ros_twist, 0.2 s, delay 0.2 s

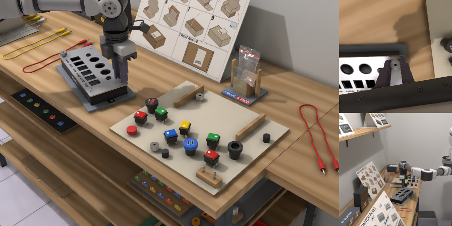R 668 12 67, -1 1 -100, -14 -99 -1, 20. Base. Camera -36 -823 736, 59 54 -60, 66 -75 -4

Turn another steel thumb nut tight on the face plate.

twist: {linear: {x: 0.000, y: 0.000, z: 0.000}, angular: {x: -0.02, y: -0.02, z: -0.59}}
gripper: {position: 0.000}
cmd_vel: {linear: {x: 0.000, y: 0.000}, angular: {z: 0.00}}
